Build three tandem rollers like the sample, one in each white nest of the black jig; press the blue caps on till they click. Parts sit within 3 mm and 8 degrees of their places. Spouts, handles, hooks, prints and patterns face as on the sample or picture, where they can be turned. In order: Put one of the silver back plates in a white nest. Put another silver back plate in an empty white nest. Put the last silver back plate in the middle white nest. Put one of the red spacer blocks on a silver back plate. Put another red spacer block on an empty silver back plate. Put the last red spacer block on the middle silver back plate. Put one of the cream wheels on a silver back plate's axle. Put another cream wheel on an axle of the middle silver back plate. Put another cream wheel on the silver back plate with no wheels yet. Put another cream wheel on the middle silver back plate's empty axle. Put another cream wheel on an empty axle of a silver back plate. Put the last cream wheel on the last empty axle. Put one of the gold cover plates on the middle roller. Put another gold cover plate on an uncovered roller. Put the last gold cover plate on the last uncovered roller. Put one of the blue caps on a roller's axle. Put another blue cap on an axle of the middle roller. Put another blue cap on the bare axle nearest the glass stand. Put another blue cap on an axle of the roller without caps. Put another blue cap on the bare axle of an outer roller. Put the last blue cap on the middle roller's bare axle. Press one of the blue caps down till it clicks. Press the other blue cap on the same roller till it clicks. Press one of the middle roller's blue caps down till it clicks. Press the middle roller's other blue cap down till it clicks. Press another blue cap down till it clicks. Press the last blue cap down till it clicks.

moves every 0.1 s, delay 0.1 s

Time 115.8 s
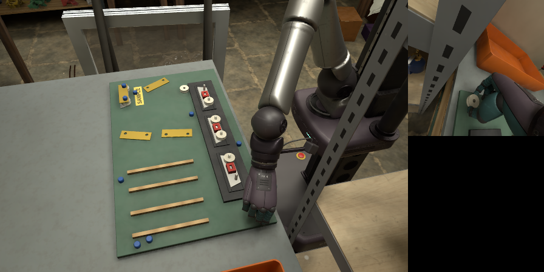C548 R538678341500600500488500401015t515525624i515567626m506544572r490540564l479539558e566578437

R500489502m500500497r500500497l501501498
R499484505500502500500m500500497l501501498
R495476512500506500500m500500497r500500497l500500498
R490470519500511500500m500500497r500500497l500500498
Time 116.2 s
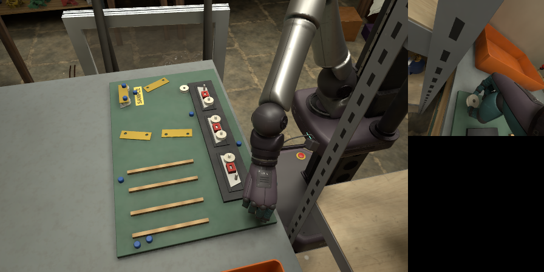C548 R538674341500600500487500401014t515525624i516566626m506544569r490540561l479540555e567577438

R485472528500517500500
R481479535500521500500m500500497r500501497l500501498
R478488540500524500500
R477495543500524500500t502513497m500500497l500501498
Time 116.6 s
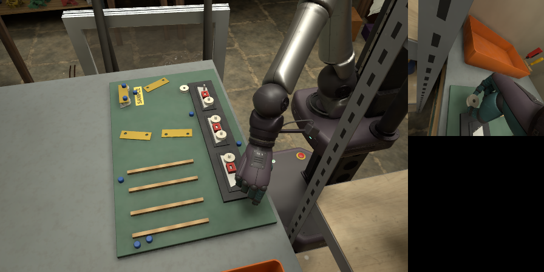C548 R533666350500600500469500405015t515525624i516566626m506544565r491541558l479541553e578572442

R478498541500523500500m500501498r499501499
R480499538500521500500
R484501529500517500500
R489503521501512501500r500502499
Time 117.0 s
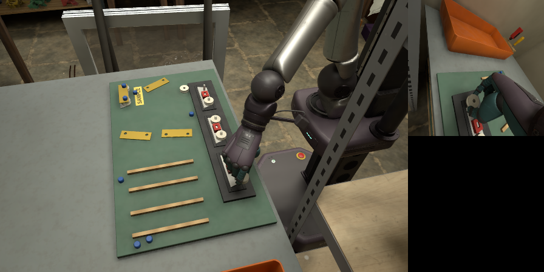C548 R526666362500600500446500416015t515525624i516566626m506545563r490541557l478541551e588569444

R494504512501507501500
hold
hold
hold
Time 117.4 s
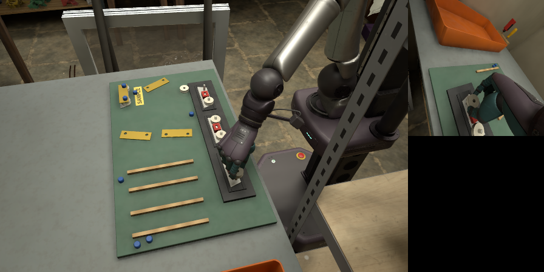C548 R524667366500600500439500420015t516525624i516566626m506545563r490543556l478541551e590569444

hold
R501500502
R501502502
R501503502
R501503502
R501503501
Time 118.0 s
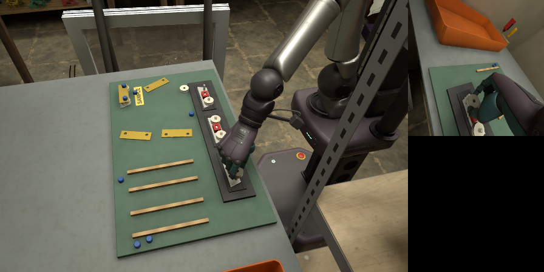C548 R524668366499600500439500420015t516525624i516566626m506545563r490543556l478541551e590569444

R501503501
R501504501
R501505501
R501507502
